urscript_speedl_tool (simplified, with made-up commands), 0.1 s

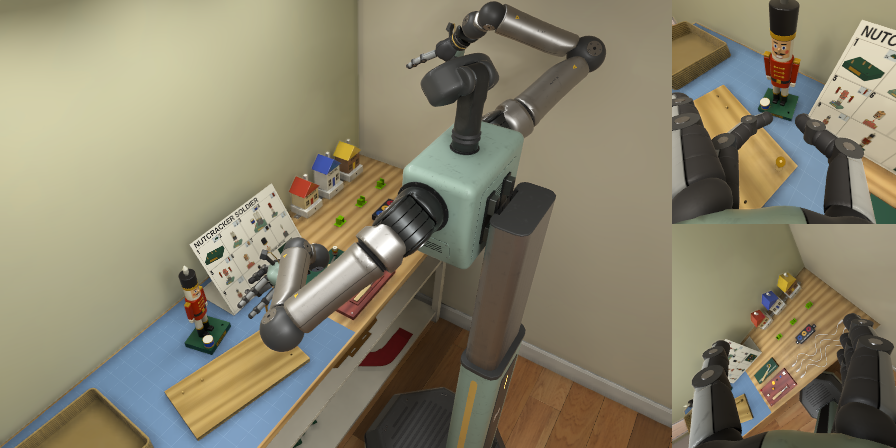R 282 737 1667, -44 77 47, 90 36 24, 126, tips 0 -75 145, 23 74 147, 0 74 147, -23 74 147. L -292 1129 1092, -85 52 8, 10 1 100, 26, tips 0 22 145, 23 -100 132, 0 -21 147, -23 -102 129. Base. Camera 1366, -2 64 77, 100 4 0

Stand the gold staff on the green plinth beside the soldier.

right: speedl(in_tool([0.000, 0.000, 0.000, 0.00, 0.00, 0.00]), a=5)
right: rq_move(0)
right: set_thumb([0.000, 0.000, 0.000])
right: set_index([0.000, 0.000, 0.000])
right: set_middle([0.000, 0.000, 0.000])
right: set_ring([0.000, 0.000, 0.000])
left: speedl(in_tool([-0.112, 0.002, -0.065, -0.01, 0.08, -0.02]), a=5)
left: rq_move(203)
left: set_thumb([0.000, 0.000, 0.000])
left: set_index([0.000, 0.000, 0.000])
left: set_middle([0.000, 0.000, 0.000])
left: set_ring([0.000, 0.000, 0.000])
set_base([0.000, 0.000, 0.00])
